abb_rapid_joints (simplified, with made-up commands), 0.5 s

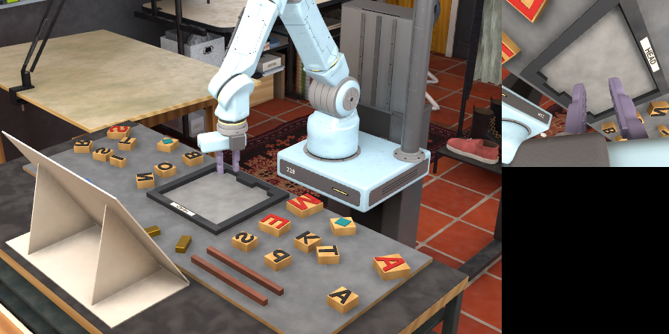R joints 2 27 17 104 -26 60 -61, 537 90 139, 0 0 -100, 90 -43 0, 25. Torso joints 499. Base. Camera 1501 1130 855, -62 -64 -45, -71 70 -1
MoveAbsJ [2.0,26.9,17.2,103.7,-26.2,59.7,-60.7], v10, fine, tool0;
g_MoveTo 25.5;
Set_torso [499.2];
Set_base [0.0,0.0,0.0];

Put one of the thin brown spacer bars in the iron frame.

MoveAbsJ [-9.6,42.9,19.0,79.9,-35.0,70.0,-68.2], v300, fine, tool0;
Set_base [0.0,0.1,0.0];
